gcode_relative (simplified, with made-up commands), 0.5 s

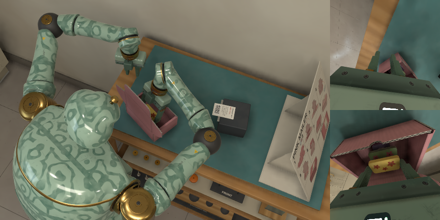R 441 42 79, -37 4 -93, -10 -99 0, 79. L 501 197 133, 1 0 -100, 53 -85 1, 30. Base. Camera -37 -482 1358, 36 33 -87, 69 -72 1

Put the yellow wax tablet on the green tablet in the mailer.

T1 G91 G1 X-0.6 Y0.3 Z-16.4 A-0.1 B0.2 C0.0 S96.5
